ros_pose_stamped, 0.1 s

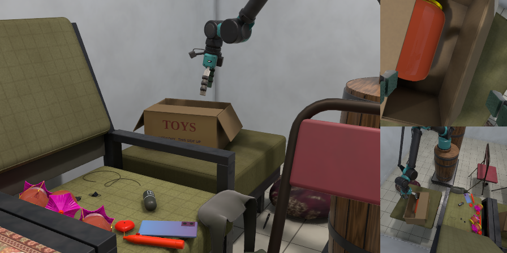R 987 -217 219, 18 0 -98, 31 -95 6, 116. Camera 145 1265 580, 50 -81 -29, -85 -53 -1
pose: {position: {x: 0.9869, y: -0.2167, z: 0.2187}, orientation: {x: 0.983, y: 0.160, z: 0.091, w: 0.015}}
gripper: {position: 0.1160}

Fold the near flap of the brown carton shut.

pose: {position: {x: 0.9544, y: -0.2699, z: 0.2185}, orientation: {x: 0.965, y: 0.202, z: 0.164, w: 0.029}}
